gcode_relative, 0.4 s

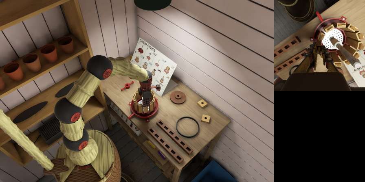R 373 -394 167, 0 1 -100, 100 9 0, 13. Base. Camera -498 -314 1442, 61 -2 -79, -9 -99 -5

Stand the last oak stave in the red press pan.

G91 G1 X-1.0 Y-1.2 Z-4.1 A-0.9 B-0.2 C0.0 S0.1
